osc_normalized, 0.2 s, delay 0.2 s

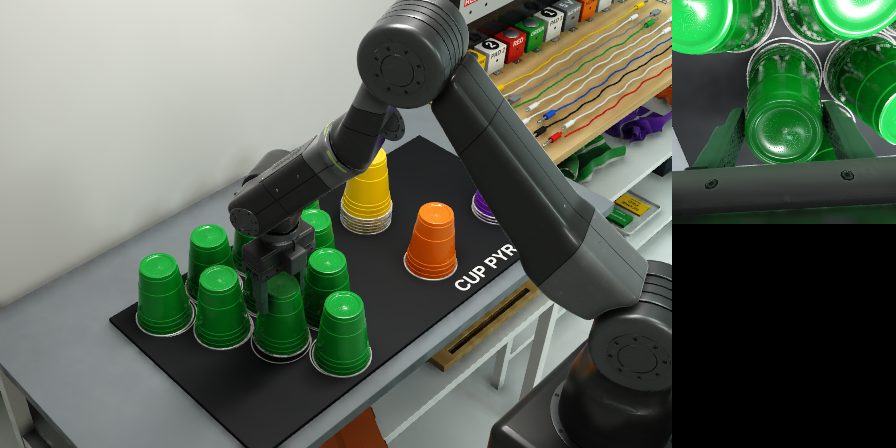R 577 129 121, 0 0 -100, 0 -100 0, 66. Base. Camera -198 806 1143, 53 -55 -65, -70 -71 2

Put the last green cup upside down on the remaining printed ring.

[0.004, 0.003, -0.021, 0.000, 0.000, 0.000, -0.57, 0.000, 0.000, 0.000]
